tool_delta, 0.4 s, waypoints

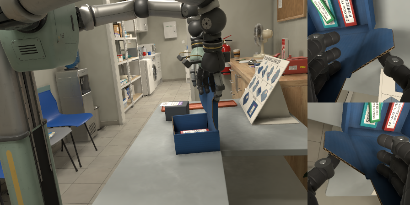R 176 181 853, -1 97 26, -23 -25 94, 51, tips 0 -35 145, 23 33 147, 0 33 147, -23 33 146. L 184 183 1094, -2 97 -25, 32 24 92, 51, tips 0 36 145, 23 -33 146, 0 -32 147, -23 -33 147. Base. Camera 393, -2 22 97, 99 10 0

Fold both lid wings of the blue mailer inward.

R506527506500500533499t500501500i500500500m500500500r500501500 L506472506501500468499t500497500i500501500m500501500r500500500 B500500500
